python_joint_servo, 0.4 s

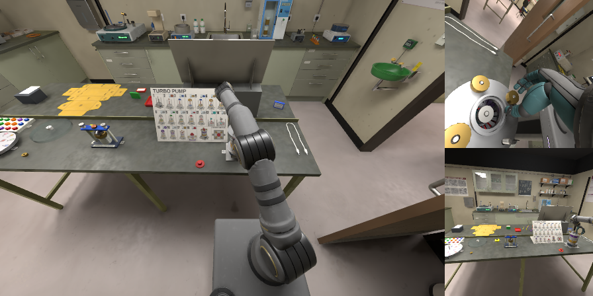R joints -24 46 -15 55 -22 104 123, 526 40 199, -2 -5 -100, -38 -92 5, 38, tips 12 12 104, 20 62 105, 5 63 105. Torso joints 569. Base. Head 0 50. Camera 17 159 687, 64 0 -77, 0 -100 0
arm.servo_j([-0.427, 0.800, -0.262, 0.953, -0.385, 1.807, 2.152])
arm.gripper.move(0.038)
arm.move_thumb(0.012, 0.012, 0.104)
arm.move_index(0.020, 0.062, 0.105)
arm.move_middle(0.005, 0.063, 0.105)
torso.move(0.569)
base.move(0.000, 0.000, 0.000)
head.move(0.001, 0.872)

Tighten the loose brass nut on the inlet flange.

arm.servo_j([-0.482, 0.615, -0.241, 1.244, -0.517, 1.546, 1.973])
arm.gripper.move(0.035)
arm.move_thumb(0.013, 0.015, 0.104)
